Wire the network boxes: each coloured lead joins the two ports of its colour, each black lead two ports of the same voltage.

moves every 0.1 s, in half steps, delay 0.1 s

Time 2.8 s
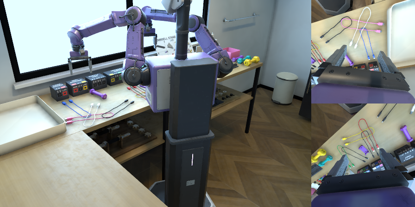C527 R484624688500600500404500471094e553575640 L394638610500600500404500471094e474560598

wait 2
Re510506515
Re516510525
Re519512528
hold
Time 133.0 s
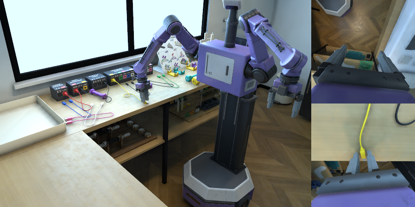C527 R481701649512599492559500580026e521577642 L630638500500600500565500424094e610560578

hold
hold
R500498500501500502474
hold
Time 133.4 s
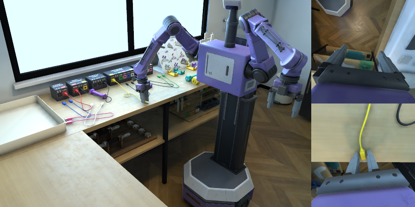C527 R481702649512599492559500580026e521578643 L630638500500600500565500424094e610560578

R500500500
hold
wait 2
R499486498498502501500
R496472498495506503500
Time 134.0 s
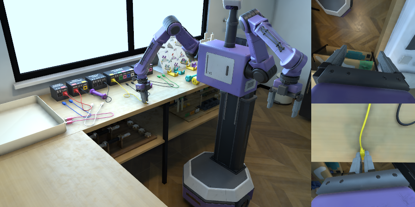C527 R481702649511599492559500580013e521578642 L630638500500600500565500424094e610560578

R489472495490514507500
R483482492486522512500
R476494489484528515500
R471496488483532518500e490482540
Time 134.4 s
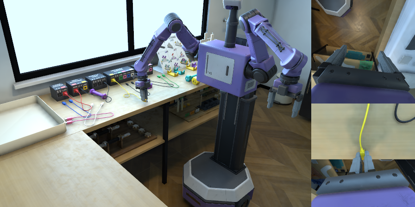C527 R480698648507599487565506576013e522574646 L631638500500600500565500424094e610560578

R471496488482532519500e489482545
R471494488483532521500e487482554
R473496491485532522500e482480574
R474496493487530520500e465482640
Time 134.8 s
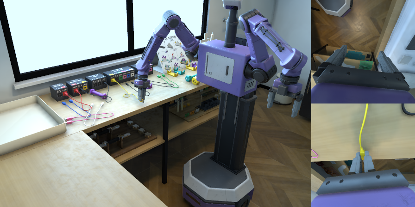C527 R474697646492597476577521561013e520571654 L630638500500600500565500424094e610560578

R475498495489530519500
R473498491488528522500
R471498493488528525500e458560709
R470498491489528527500
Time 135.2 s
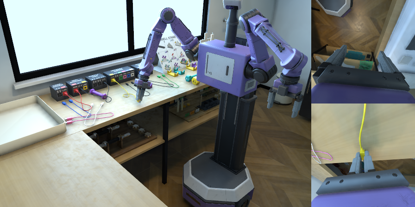C527 R470697645476593472583535544013e513570682 L630638500500600500565500424094e610560578

R471498493489528527500e474574617
R473500491491526527500e476564573
R474502493493526529500e478552539
R473502496494526528500e477542513
